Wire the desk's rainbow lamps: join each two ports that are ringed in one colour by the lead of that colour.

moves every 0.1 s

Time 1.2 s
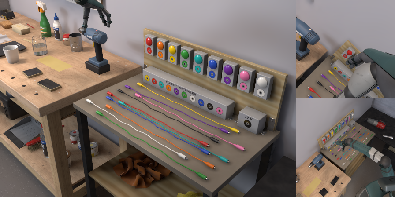C530 R445610588500600500570500572096t515488623i521606624m504606625e366549502

hold
Rm500498500
Ri498500500m500481499
Ri496500500m500456485
Ri495500500m501446462
Rm502461457
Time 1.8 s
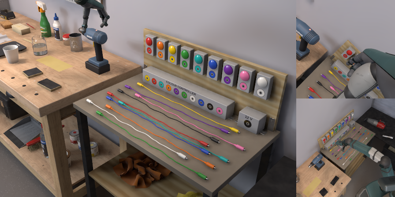C530 R445610588500600500570500572080t515488623i517606624m505560608e366549502

Ri498500500m502484470
Rm501496488
Rm500499493
hold
R500498500m500500497
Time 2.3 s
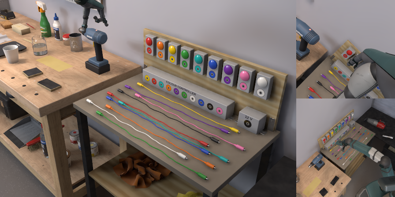C530 R445610588500600500570500572072t515488623i516605624m506544575e366549502

R500493500e500494500
R500487500e500486500
R500480500e500479500
R500476499e500477500
R500472499e500477500
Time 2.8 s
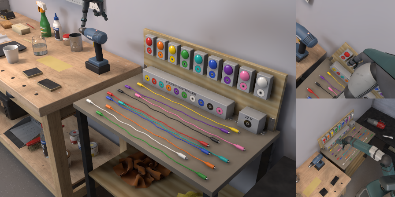C530 R445602589500600500570500572072t515488623i515606624m506544574e366542502

R500473500e500478500
R500476500e500478500
R500478500e500478500
R500480500e500478500
R500479500e500478500
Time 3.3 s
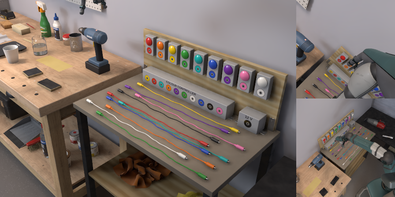C530 R445590588500600500570500572072t515488623i515606624m506544574e366530502

R500479500e500478500
R500477500e500478500
R500478500e500478500
R500478500e500478500
R500478500e500478500
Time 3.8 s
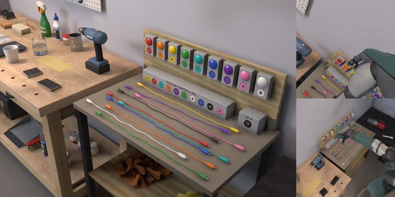C530 R445578589500600500570500572072t515488623i515606624m506544574e366519502

R500478500e500478500
R500480499e500478500
R500485499e500478500
R500491500e500486500
R500497500
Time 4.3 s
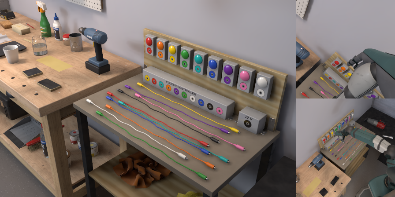C530 R445569588500600500570500572072t515488623i515606624m506544574e366508502

hold
hold
hold
hold
B500500497
B502500488
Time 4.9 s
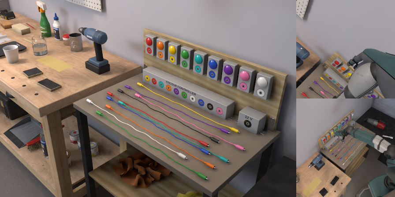C530 R445570588500600500570500571072t515488623i515606624m506544574e366509502

B505500472
R502500499 B508500456
B510499443
R502500499 B512499433
R500499499 B513499427
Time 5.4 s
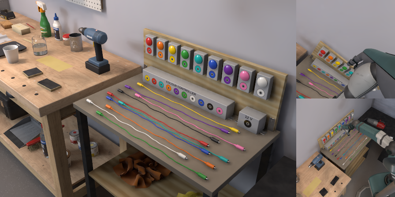C530 R467570568500600500580500559072t515488623i515606624m506544574e375509496

B513499424
R500500499 B513499425
B512499429
B511499437
B509499447
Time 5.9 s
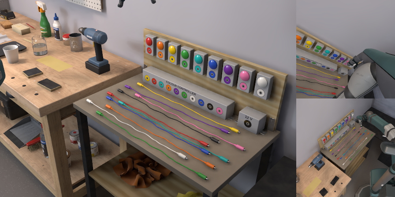C530 R493570528500600500593500537072t515488623i515606624m506544574e385509482

R499499500 B507500460
B504500476
R499499501 B503500490
R499500502 B508500499
B519500501
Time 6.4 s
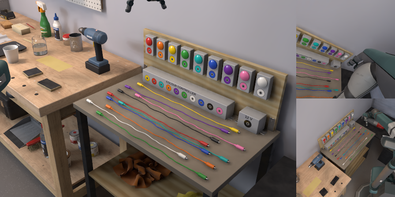C530 R499569515500600500596500529072t515488623i515606624m506544574e389509477

R502501499 B533500501
B544500501
B554500501
B561500501
B566500501
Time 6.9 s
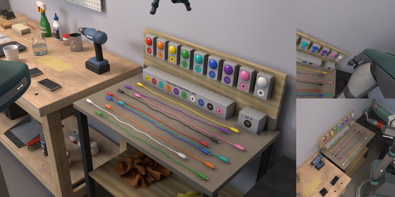C530 R522569509500600500596500529072t515488623i515606624m506544574e411509471

B568500500
B568500500
B566500500
B561500500
B554500500
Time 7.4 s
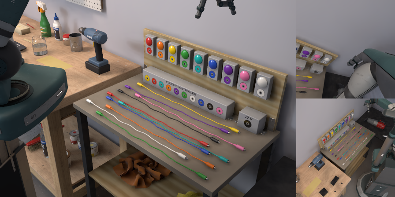C530 R555570499500600500596500529072t515488623i515606624m506544574e443509461

B544500500
B533500500
B520500500
B508500501
B503500507
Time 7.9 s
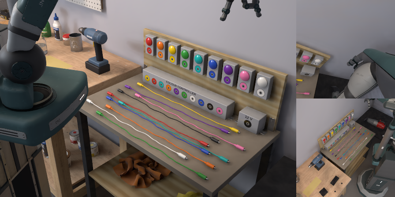C530 R569570494500600500596500530072t515488623i515606624m506544574e458509456

B503500518
B507500531
R502501500 B509500544
B512501555
R499500501 B514501564
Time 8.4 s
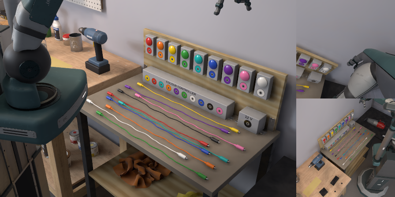C530 R566570513500600500591500541072t515488623i515606624m506544574e460509462

B516501571
R500500501 B517501576
B518501581
B518501582
B518501582
